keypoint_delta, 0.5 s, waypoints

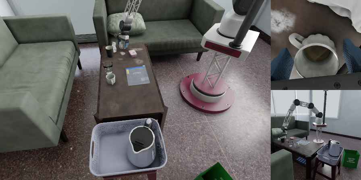R -144 830 1415, -20 95 -23, -74 0 67, 94. Camera 872, -1 73 68, 100 1 0

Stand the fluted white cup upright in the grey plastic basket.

R500508500471501527529501472
